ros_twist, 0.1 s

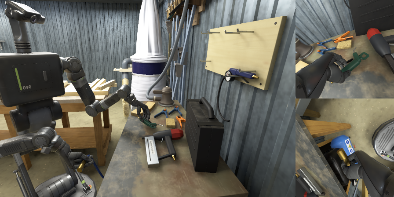R 443 57 8, 50 85 -17, 9 -25 -96, 0, tips 19 56 118, 23 61 126, 5 43 119, -11 44 56, -22 42 51. L 422 453 51, 22 -12 -97, -45 -89 1, 17, tips 23 -40 123, 23 -74 125, 5 -70 125, -12 -66 121, -28 -67 109. Camera 1043 -242 522, -61 72 -33, 76 64 0

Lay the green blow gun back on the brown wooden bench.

right_twist: {linear: {x: 0.000, y: 0.000, z: 0.000}, angular: {x: 0.00, y: 0.00, z: 0.00}}
right_gripper: {position: 0.000}
right_thumb: {thumb_x: 0.000, thumb_y: 0.000, thumb_z: 0.000}
right_index: {index_x: 0.000, index_y: 0.000, index_z: 0.000}
right_middle: {middle_x: 0.000, middle_y: 0.000, middle_z: 0.000}
right_ring: {ring_x: 0.000, ring_y: 0.000, ring_z: 0.000}
right_little: {little_x: 0.000, little_y: 0.000, little_z: 0.000}
left_twist: {linear: {x: 0.008, y: 0.001, z: -0.067}, angular: {x: 0.00, y: 0.00, z: 0.00}}
left_gripper: {position: 0.002}
left_thumb: {thumb_x: 0.000, thumb_y: 0.000, thumb_z: 0.000}
left_index: {index_x: 0.003, index_y: -0.005, index_z: 0.018}
left_middle: {middle_x: 0.000, middle_y: 0.000, middle_z: 0.000}
left_ring: {ring_x: 0.000, ring_y: 0.000, ring_z: 0.000}
left_little: {little_x: 0.000, little_y: 0.000, little_z: 0.000}
